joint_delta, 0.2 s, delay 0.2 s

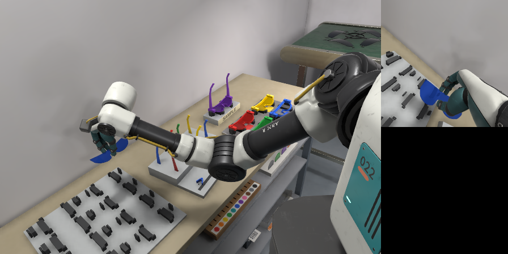R joints 34 22 88 2 -89 29, 563 -429 192, 0 0 -100, 82 -58 0, 19, tips 15 26 125, 23 60 126, 6 60 126, -10 41 58, -22 41 53. Torso joints 433. Base. Camera 261 213 697, 5 -82 -56, -100 -1 -9

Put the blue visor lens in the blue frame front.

R449733539865558319486t501509497i499495499m500495498r500500500l500500500 B500500500
